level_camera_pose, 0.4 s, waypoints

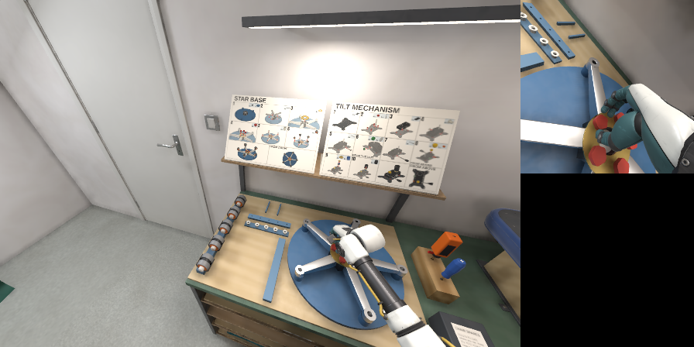R 314 687 448, 0 100 0, -2 0 100, 30, tips 15 24 125, 24 69 125, 7 69 125, -10 40 66, -22 40 59. Base. Head -13 35. Camera 817, 0 58 82, 100 0 0
R578672362500600500498500600030t500500500i500500500m500500500r500500500l500500500 B500500500 E500500

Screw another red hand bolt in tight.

R578676362500600500469500595030i500499501
